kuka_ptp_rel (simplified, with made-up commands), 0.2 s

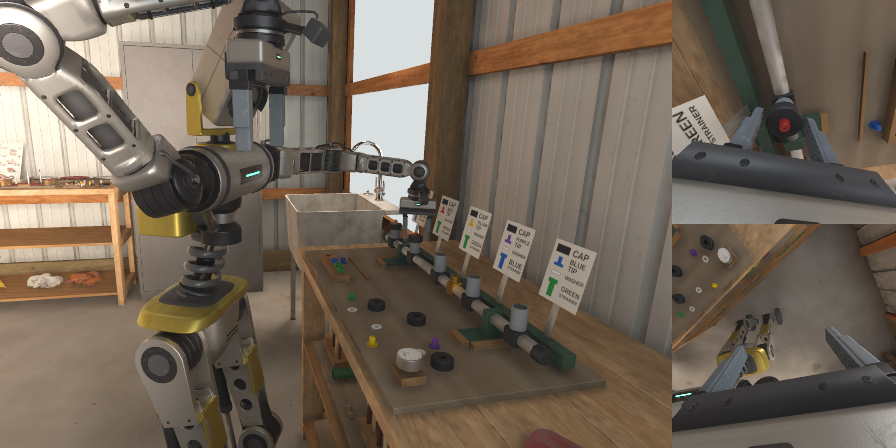R joints 17 136 17 109 -34 103 -154, 256 -312 467, 0 0 -100, 0 -100 0, 110. L joints 86 70 -91 74 90 -85 -87, 457 499 137, 0 0 -100, -100 2 0, 57. Torso joints 474. Base. Camera 482 -898 499, -19 95 -23, 98 21 2

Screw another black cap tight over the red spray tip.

R: PTP_REL {A1 0.05, A2 -0.04, A3 -0.04, A4 0.02, A5 -0.02, A6 0.01, A7 -0.01}
L: PTP_REL {A1 -1.06, A2 0.16, A3 1.43, A4 0.47, A5 -0.59, A6 -0.17, A7 24.18}
